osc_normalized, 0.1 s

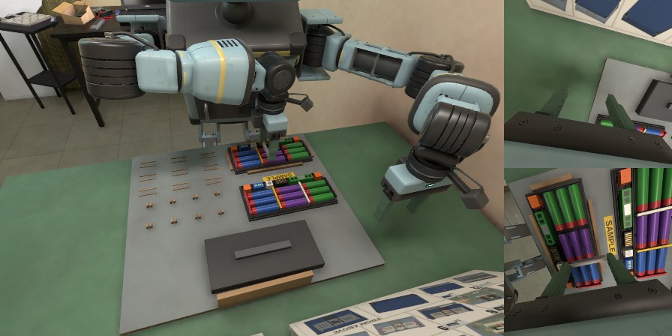R 340 62 77, -1 0 -100, 99 12 -1, 67. L 596 286 99, 0 0 -100, 11 -99 0, 69. Base. Camera 879 -70 546, -70 12 -71, 14 99 3

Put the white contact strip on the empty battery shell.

[-0.039, 0.081, -0.016, 0.000, 0.000, 0.000, -0.17, 0.000, 0.000, 0.000, 0.000, 0.000, 0.000, -0.26, 0.000, 0.000, 0.000]
